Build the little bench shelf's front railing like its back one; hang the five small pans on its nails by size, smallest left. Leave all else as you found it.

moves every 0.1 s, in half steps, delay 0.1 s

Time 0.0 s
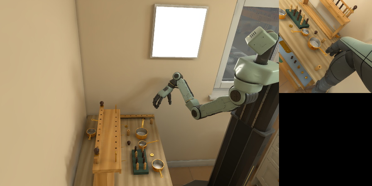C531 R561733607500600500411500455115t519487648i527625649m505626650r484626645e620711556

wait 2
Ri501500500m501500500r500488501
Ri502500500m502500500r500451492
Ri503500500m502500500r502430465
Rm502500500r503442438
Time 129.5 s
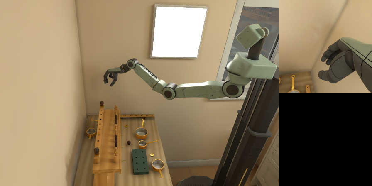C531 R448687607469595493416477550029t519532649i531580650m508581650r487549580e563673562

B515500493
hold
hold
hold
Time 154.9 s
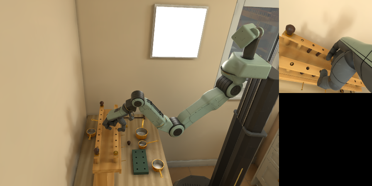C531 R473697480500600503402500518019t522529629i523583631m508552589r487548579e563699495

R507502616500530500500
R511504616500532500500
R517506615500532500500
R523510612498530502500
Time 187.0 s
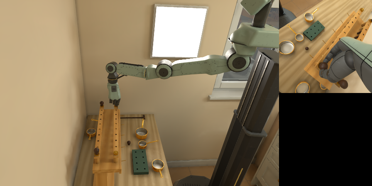C531 R466697556494591541514541410009t518537648i521577650m508554576r486551567e543622540

R494500501498574500500t506533487
R494500501498572502500
R494500503498574502500
R494500503498574500500
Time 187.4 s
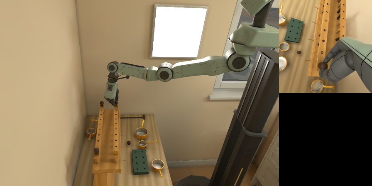C531 R466697556514591539469541414009t519536648i521577650m508554576r486551567e546629541

R497500504498572500500
R497500504500574502500
R497500504500574502500
R499500506498572502500
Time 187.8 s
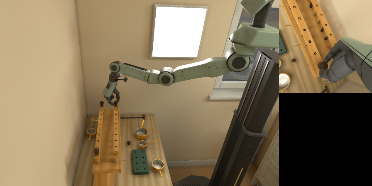C531 R465697556534591523424541450009t519537648i521577650m508554576r486551567e549636541

R499500506498574502500
R499500506500574502500
R501500506500574502500
R501500506500572502500
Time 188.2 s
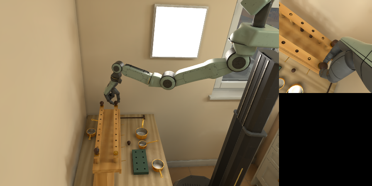C531 R466697557541591501409541499009t519537648i521577650m508554576r486551567e552642540

R501500506500572500500
R503500506500574500500
R504500503500574502500
R504500503502574502500
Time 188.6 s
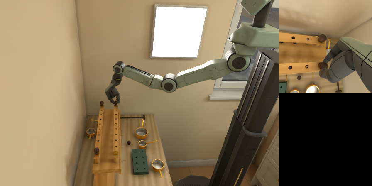C531 R466697557536591481419541542009t519537648i521577650m508554576r486551567e554646539

R504500503502574500500
R504500503502574500500
R506500503502574500500
R506500501500572500500
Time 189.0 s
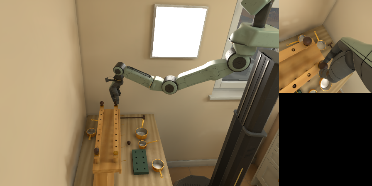C531 R466697557520591464455541579009t519537648i521577650m508554576r486551567e555648537

R506500501500572500500
R506500499502572500500
R506500499502572500500
R506500499502572500500
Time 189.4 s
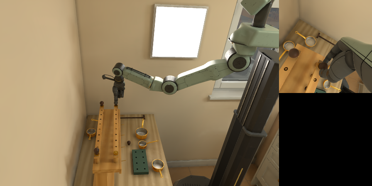C531 R467697557498591458504542591009t519537648i521577650m508554576r486551567e554647535

R506500497502572498500
R506500497500570498500
R506500497500570498500
R505500495500568498500
